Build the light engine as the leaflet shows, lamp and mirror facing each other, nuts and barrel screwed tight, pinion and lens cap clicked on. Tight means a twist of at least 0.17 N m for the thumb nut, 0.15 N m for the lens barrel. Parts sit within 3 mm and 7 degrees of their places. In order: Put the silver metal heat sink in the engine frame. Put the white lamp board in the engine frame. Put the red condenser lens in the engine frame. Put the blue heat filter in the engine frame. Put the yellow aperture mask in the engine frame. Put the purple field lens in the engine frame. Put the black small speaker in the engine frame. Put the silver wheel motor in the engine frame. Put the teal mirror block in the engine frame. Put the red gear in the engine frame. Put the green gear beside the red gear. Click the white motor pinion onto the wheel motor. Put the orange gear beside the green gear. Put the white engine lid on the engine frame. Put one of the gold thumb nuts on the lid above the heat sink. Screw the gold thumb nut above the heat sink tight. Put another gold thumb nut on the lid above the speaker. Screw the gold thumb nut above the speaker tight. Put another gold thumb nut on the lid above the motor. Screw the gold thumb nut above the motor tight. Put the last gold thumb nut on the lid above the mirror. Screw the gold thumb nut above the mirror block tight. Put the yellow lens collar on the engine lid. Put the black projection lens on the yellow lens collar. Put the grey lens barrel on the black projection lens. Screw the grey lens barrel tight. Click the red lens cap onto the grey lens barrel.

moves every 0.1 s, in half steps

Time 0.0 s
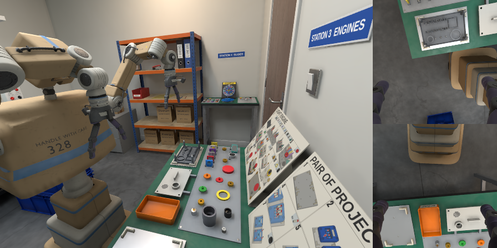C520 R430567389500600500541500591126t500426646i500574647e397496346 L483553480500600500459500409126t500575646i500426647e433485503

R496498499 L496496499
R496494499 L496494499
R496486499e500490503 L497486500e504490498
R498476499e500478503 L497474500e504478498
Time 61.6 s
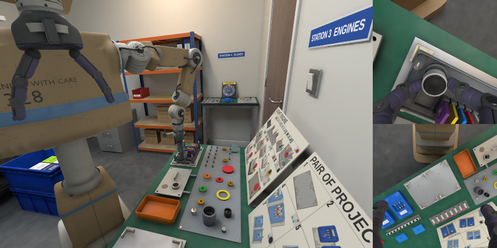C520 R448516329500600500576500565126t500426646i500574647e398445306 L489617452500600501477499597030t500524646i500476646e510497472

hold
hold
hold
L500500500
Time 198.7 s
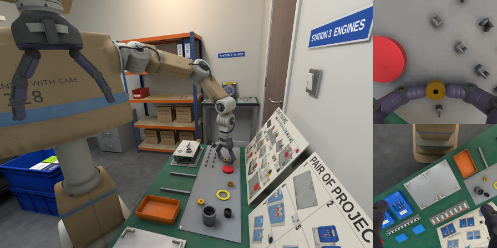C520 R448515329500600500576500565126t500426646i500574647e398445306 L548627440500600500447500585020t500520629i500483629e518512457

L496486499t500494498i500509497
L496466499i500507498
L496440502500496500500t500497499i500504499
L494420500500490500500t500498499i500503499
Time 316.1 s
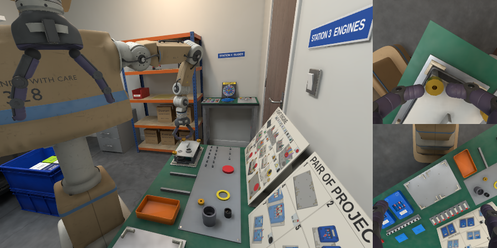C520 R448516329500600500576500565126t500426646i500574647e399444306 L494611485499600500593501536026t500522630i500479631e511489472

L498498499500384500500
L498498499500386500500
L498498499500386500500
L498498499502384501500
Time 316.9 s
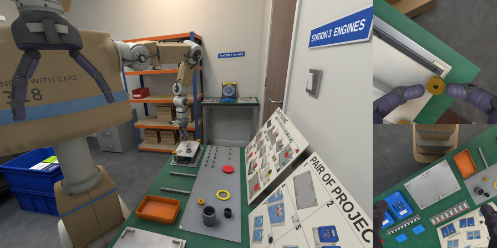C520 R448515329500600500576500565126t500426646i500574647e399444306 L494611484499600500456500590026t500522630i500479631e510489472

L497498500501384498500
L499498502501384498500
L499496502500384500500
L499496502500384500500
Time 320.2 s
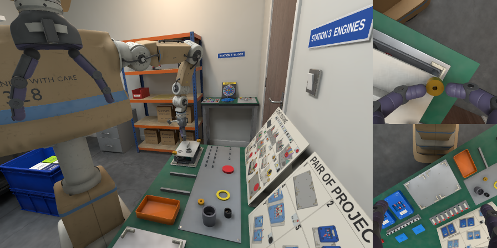C520 R448515329500600500576500565126t500426646i500574647e399444305 L493611485500600501488499599024t500522631i500481631e511489472

L498498499500566500500
L497498500500526500500t500499499i500499499
hold
hold
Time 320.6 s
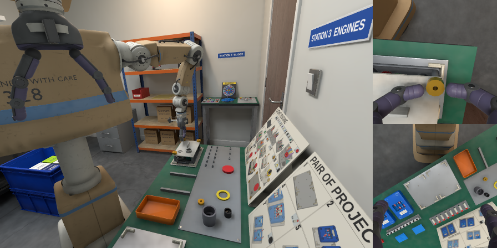C520 R448515329500600500576500565126t500426646i500574647e399444306 L493611485500600501517499599026t500522630i500479630e511489472

L497496500500500500500t500495500i500505500
L498496499500502500500
L498496499500504500500t500496500i500505500
L498498499500508500500t500500501i500505500
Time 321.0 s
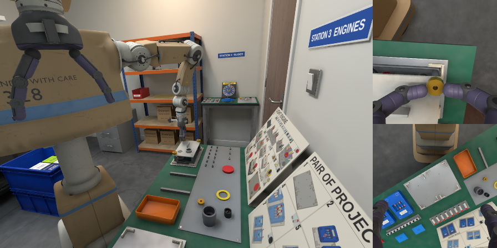C520 R448515329500600500576500565126t500426646i500574647e399444306 L493611485500600501519499598017t500518630i500484630e511489472

L498498499500530500500t500502500i500505500
L497498500500550500500t500499498i500503498
L496498502500538500500t500492495i500511494
Lt500487492i500518488
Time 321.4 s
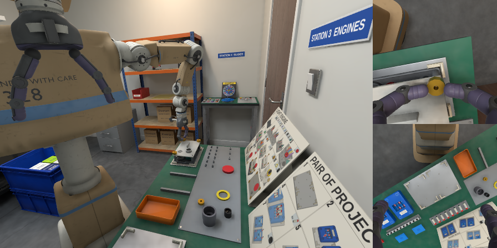C520 R448516329500600500576500565126t500426646i500574647e399444306 L493611484500600501543500590018t500519630i500484631e511489472

L497496500t500485491i500521486
Lt500484491i500522486
L497496500500506500500
L497496500500528500500
L497498500500552500500i500523485
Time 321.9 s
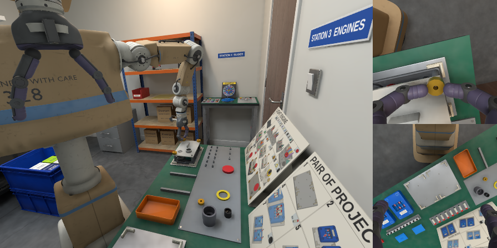C520 R448515329500600500576500565126t500426646i500574647e399444306 L493611485500600501550500587018t500519631i500484631e511489471

L497498500500564500500
L497498497498562499500
L496498499498540499500
L496498499500518500500
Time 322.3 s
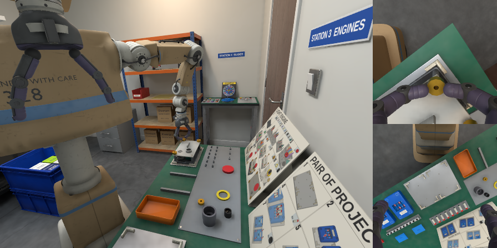C520 R448516329500600500576500565126t500426646i500574647e399444306 L493611484500600500579500562017t500519631i500485631e511489471

hold
hold
L497496500500532500500
L497496500500566500500
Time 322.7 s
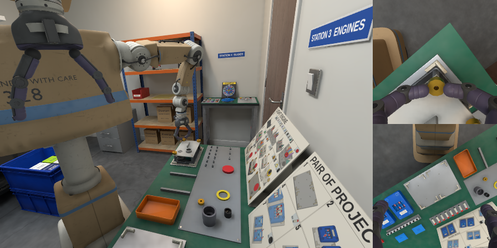C520 R448516329500600500576500565126t500426646i500574647e399444306 L493611485500600500584500554017t500519631i500485631e511489471

L497498500500582500500
L496498499500576500500
L497498497500552500500
hold
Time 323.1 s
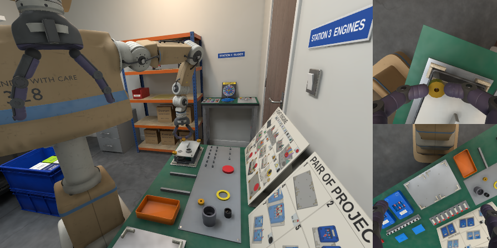C520 R448515330500600500576500565126t500426646i500574647e399444306 L493611486500600501600500508018t500519631i500485631e511489471

hold
hold
L498496499500500500500
hold
hold
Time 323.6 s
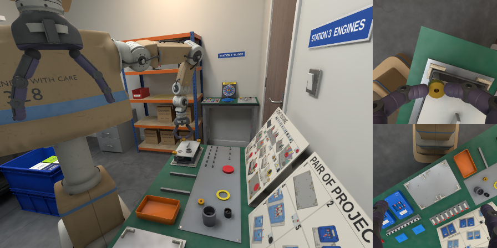C520 R448516329500600500576500565126t500426646i500574647e399444305 L493611486500600501600500506018t500519631i500485631e511489471

hold
L497498500
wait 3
Lt500485490i500521486
Lt500492496i500511494
Lt500501500i500500501
Lt500503500i500498500
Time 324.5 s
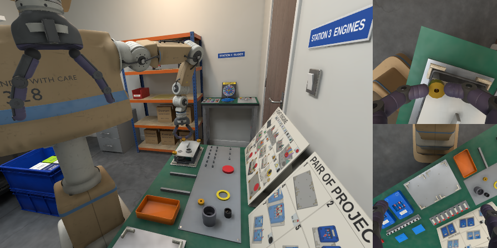C520 R448515329500600500576500565126t500426646i500574647e399444306 L493611486500600501600500506018t500520631i500485631e511490471

Lt500505500i500495500
Li500492500
Lt500501499i500494499
hold
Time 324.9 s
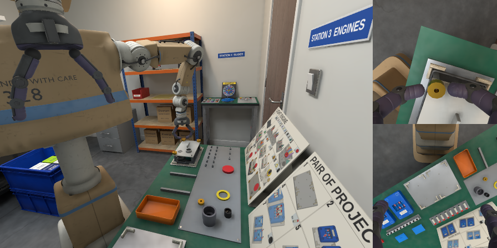C520 R448516329500600500576500565126t500426646i500574647e399444306 L493611486500600501600500506029t500524631i500479631e511490471

L497496500
hold
hold
L497498500500498500500t500499500
L497498495498490499500i500501500
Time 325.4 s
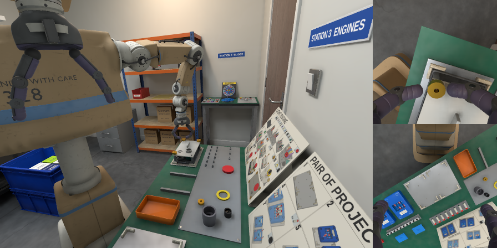C520 R448515329500600500576500565126t500426646i500574647e399444306 L493611486500600501600500507029t500523630i500477630e511489471

L499500489498480499500
L499500489498474499500
L499500492500472500500
L498498496500472500500
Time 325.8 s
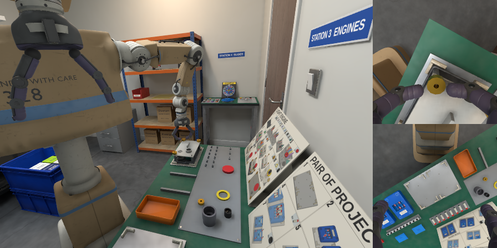C520 R448516329500600500576500565126t500426646i500574647e399444306 L493611484500600501597500525027t500522630i500478630e511490471

L500498497500474500500
L498498499500484500500
hold
hold
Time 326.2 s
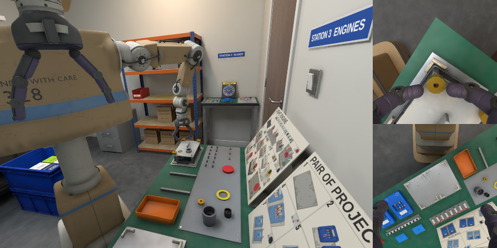C520 R448515329500600500576500565126t500426646i500574647e399444306 L494612483500600501594500535027t500522630i500478630e511490471

L496496505
L495494506
L495496506
hold
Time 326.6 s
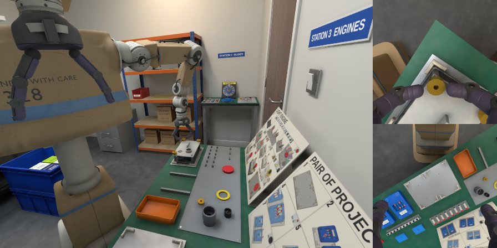C520 R448515329500600500576500565126t500426646i500574647e399444306 L493611484500600501594500535027t500522630i500478630e511490471

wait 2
Lt500495499i500505500
L497496500500502500500
L497496500500504500500t500496500i500505500
Lt500502500i500505500
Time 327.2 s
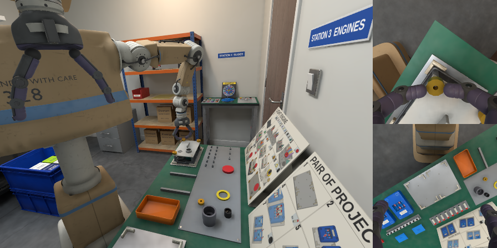C520 R448516329500600500576500565126t500426646i500574647e399444306 L493611485500600501594500533019t500519630i500483630e511490471

L497498500500502500500i500505500
L497498500498506499500i500505500
L500498500500518497500t500497499i500504498
L499498502501532498500t500491496i500511493
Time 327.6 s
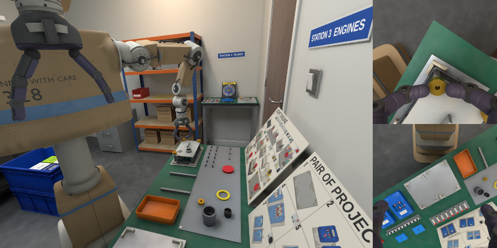C520 R448515329500600500576500565126t500426646i500574647e399444306 L493611484500600500596500528018t500521630i500486631e511490471

L499498502500542500500t500486493i500518488
L499498502500542500500t500485492i500521486
L497498500500528500500t500484491i500522485
hold
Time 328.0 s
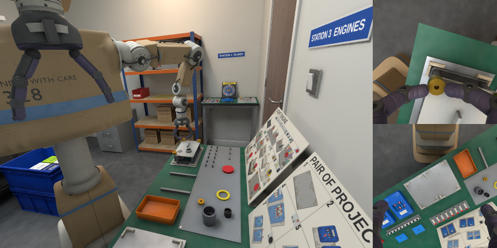C520 R448516329500600500576500565126t500426646i500574647e399444306 L493611485500600501600500502018t500520630i500485631e511490471

hold
L497498500500520500500
L497498500500538500500
L497498500500530500500
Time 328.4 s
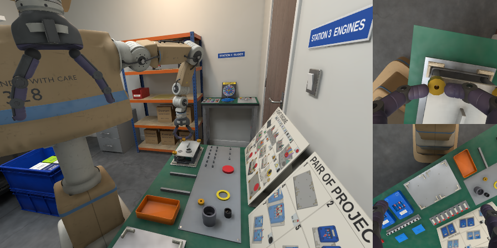C520 R448516329500600500576500565126t500426646i500574647e399444306 L493611485500600501599500488018t500520630i500485631e511490471

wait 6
Lt500487492i500519488
Lt500494497i500509496
Lt500501500i500499500
Lt500503500i500497500
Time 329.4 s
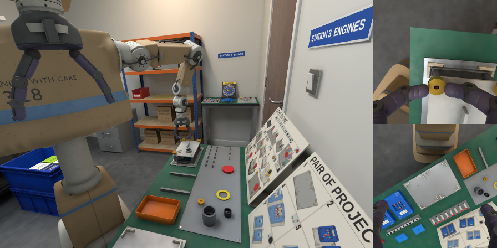C520 R448516329500600500576500565126t500426646i500574647e399444306 L493611485500600501599500484018t500520631i500485631e511490471

Lt500505500i500495500
Lt500505500i500491500
Lt500502500i500493500
L497496500i500496500
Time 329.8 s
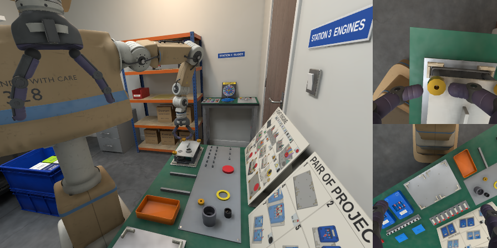C520 R448515329500600500576500565126t500426646i500574647e399444306 L493611485500600500599500484031t500525630i500477631e511490471

hold
hold
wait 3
L499484492
L501468480500498500500
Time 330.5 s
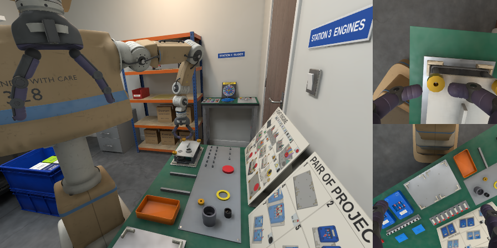C520 R448515329500600500576500565126t500426646i500574647e399444306 L493609483500600501599500484031t500524630i500477631e511489471

L506466453500492500500
L508474423500486500500
L511486400500482500500
L513494385500480500500
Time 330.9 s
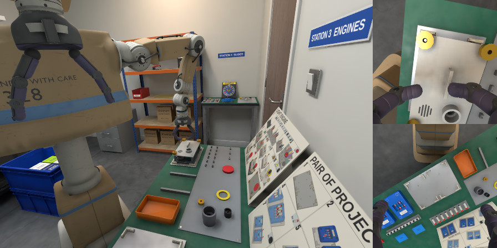C520 R448516329500600500576500565126t500426646i500574647e399444306 L496605466500600501600500494031t500524630i500477631e513481468

L517496381500480500500
L514498381499480502500
L514498378499480502500
L514498378500480500500
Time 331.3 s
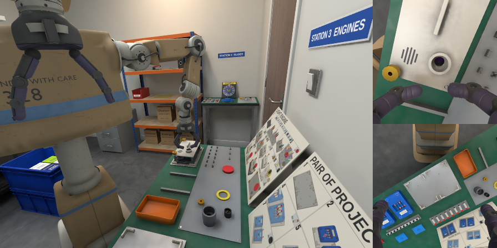C520 R448515329500600500576500565126t500426646i500574647e399444306 L500605441500600500600500509031t500524630i500477631e513486468

L515496382500480500500
L515496382500480500500
L517496381501478498500
L515498382503478500500e513628425
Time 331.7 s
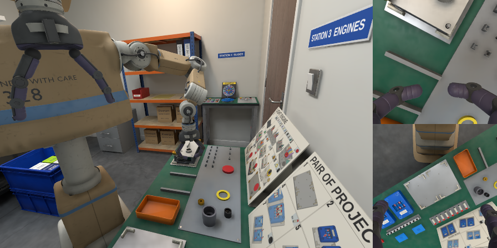C520 R448515329500600500576500565126t500426646i500574647e399444306 L504605416501600499597500524031t500524630i500477631e514508465

L514498381502480501500e524596394
L514498378503480500500e533562376
L514498378503480500500e534532369
L514498381501480498500e529508373
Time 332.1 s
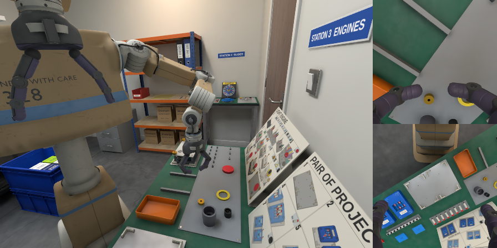C520 R448516329500600500576500565126t500426646i500574647e399444306 L508605390500600500592500538031t500524630i500477631e520522441

L511512394501482498500e519500388
L509530408500482500500e509498403
L506546443498486499500e501500433
L503554471498492499500e495508462
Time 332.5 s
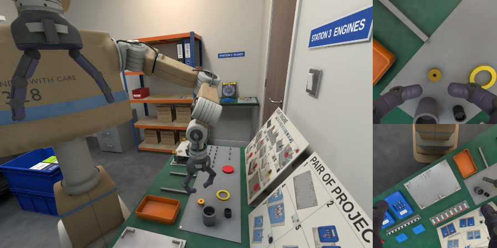C520 R448516329500600500576500565126t500426646i500574647e399444306 L510613374500600501587500548031t500524630i500477631e522522421

L499554492498496499500
L496548499
L496530502
hold
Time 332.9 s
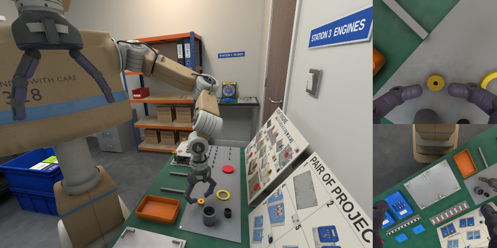C520 R448515329500600500576500565126t500426646i500574647e399444306 L510622373500600500587500549031t500524630i500477631e520526419

hold
hold
hold
L497508500
L497518500
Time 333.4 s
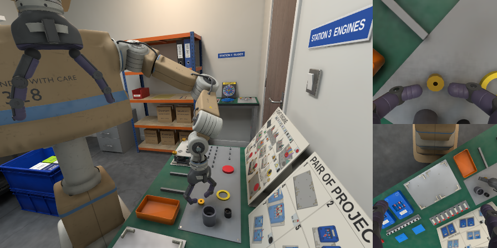C520 R448515329500600500576500565126t500426646i500574647e399444306 L510622373500600500587500549031t500524630i500477631e520526419

L497522500
L497518500
L497510500
hold
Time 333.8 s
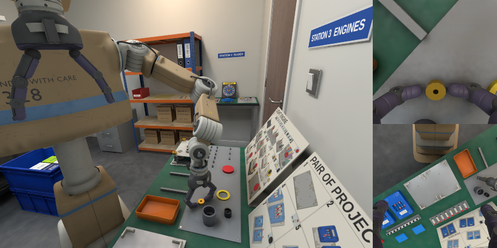C520 R448515329500600500576500565126t500426646i500574647e399444306 L510627373500600500587500549031t500524630i500477631e519529418

hold
hold
Lt500493500i500505500
hold
Li500505500
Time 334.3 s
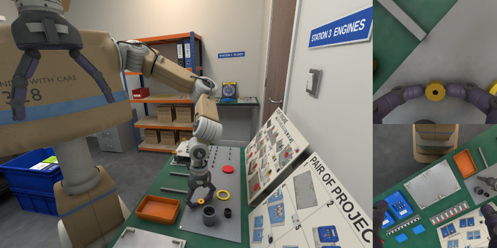C520 R448515329500600500576500565126t500426646i500574647e399444306 L510627373500600500587500549023t500519631i500480631e519529418

Li500505500
Lt500502499i500502499
Lt500499498i500506497
Lt500496497i500509495
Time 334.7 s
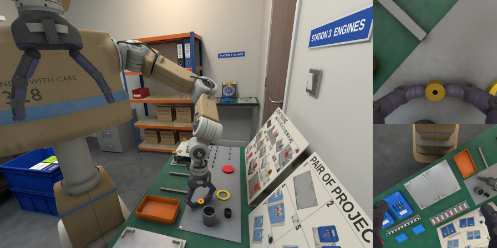C520 R448515329500600500576500565126t500426646i500574647e399444306 L510627373500600500587500549021t500520630i500482631e519529418

Lt500495497
L497494500t500493497i500509496
L497476500
L497452500500498500500
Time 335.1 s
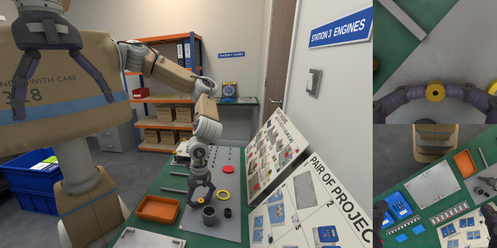C520 R448516329500600500576500565126t500426646i500574647e399444306 L510626373500600500587500549018t500518629i500484630e519528419

L497428503500494500500
L497416510500488500500e524452509
L495422540501480498500e528438526
L492436572503472500500e523440553
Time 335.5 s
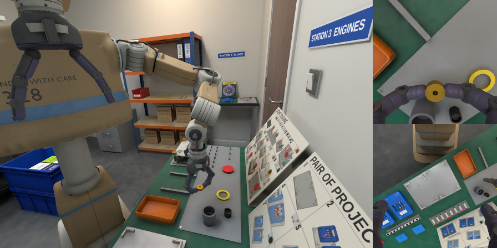C520 R448515329500600500576500565126t500426646i500574647e399444306 L510612375501600499584500555018t500518629i500483630e524519423

L489462600502466501500
L489484616500466503500
L487496625502464501500
L487498625502464501500
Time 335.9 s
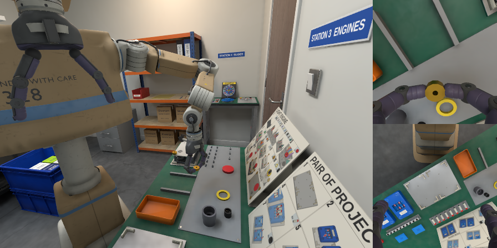C520 R448515329500600500576500565126t500426646i500574647e399444306 L508605396501600500569500573018t500518629i500483630e523511443

L486498622502464501500
L488496623500466500500
L489496619500466500500
L490496612500468500500
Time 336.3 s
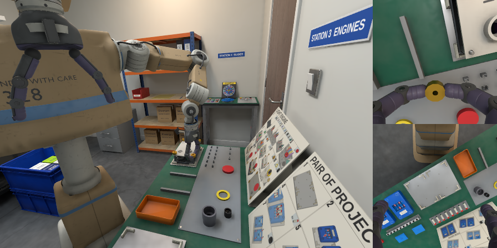C520 R448515329500600500576500565126t500426646i500574647e399444306 L506606425501600501545499589018t500518629i500483630e515500465

L491496592500474500500
L494496563500482500500
L494496532
L497496510
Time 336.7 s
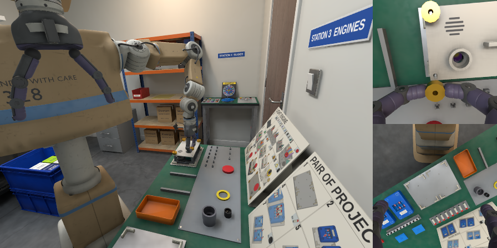C520 R448515329500600500576500565126t500426646i500574647e399444306 L505606439501600501532499595018t500518629i500483630e510491473

hold
hold
L497498500
L497502500
L494506500
